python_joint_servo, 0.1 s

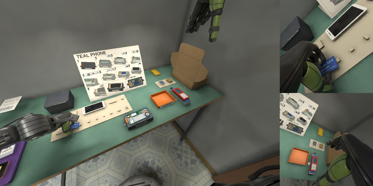R joints -13 134 53 94 -64 83 -142, 420 -255 419, 0 0 -100, 100 0 0, 96, tips 15 -12 123, 21 106 124, 4 106 125, -13 107 122, -28 104 102. L joints 82 75 -96 133 42 -70 78, 416 286 10, 1 1 -100, -99 -17 -1, 16, tips 17 -25 107, 17 -67 108, 6 -44 68, -9 -40 61, -21 -40 55. Torso joints 360. Base. Head -10 42. Camera 103 -14 485, 73 -12 -67, -17 -99 0
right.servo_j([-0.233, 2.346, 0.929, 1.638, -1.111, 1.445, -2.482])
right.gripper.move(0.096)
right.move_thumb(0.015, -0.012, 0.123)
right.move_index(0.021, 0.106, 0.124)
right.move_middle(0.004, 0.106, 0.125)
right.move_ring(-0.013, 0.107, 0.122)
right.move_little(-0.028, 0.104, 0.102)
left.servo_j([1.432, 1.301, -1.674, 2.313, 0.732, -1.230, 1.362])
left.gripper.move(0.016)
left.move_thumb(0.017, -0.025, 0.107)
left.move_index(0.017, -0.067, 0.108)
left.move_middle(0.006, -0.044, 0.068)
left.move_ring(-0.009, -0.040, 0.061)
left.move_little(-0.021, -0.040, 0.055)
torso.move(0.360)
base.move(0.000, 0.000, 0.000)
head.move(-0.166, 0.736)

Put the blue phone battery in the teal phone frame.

left.servo_j([1.435, 1.303, -1.671, 2.317, 0.738, -1.235, 1.360])
left.gripper.move(0.001)
left.move_thumb(0.018, -0.028, 0.106)
left.move_index(0.018, -0.062, 0.107)
left.move_middle(0.006, -0.044, 0.066)
left.move_ring(-0.010, -0.040, 0.059)
left.move_little(-0.021, -0.040, 0.053)
